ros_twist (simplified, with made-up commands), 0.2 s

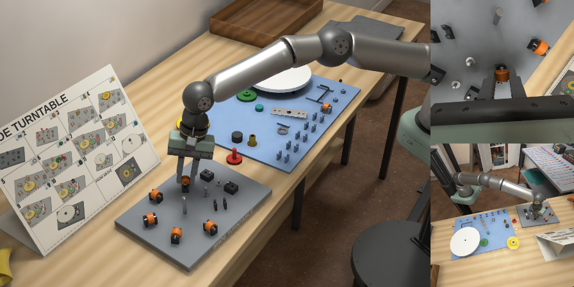R 787 -161 56, 24 7 -97, 87 -47 18, 22. Base. Camera 1254 827 1003, -39 -69 -61, -87 50 -1

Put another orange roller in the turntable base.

twist: {linear: {x: 0.000, y: -0.002, z: -0.034}, angular: {x: 0.00, y: 0.00, z: 0.00}}
gripper: {position: 0.000}
cmd_vel: {linear: {x: 0.000, y: 0.000}, angular: {z: 0.00}}
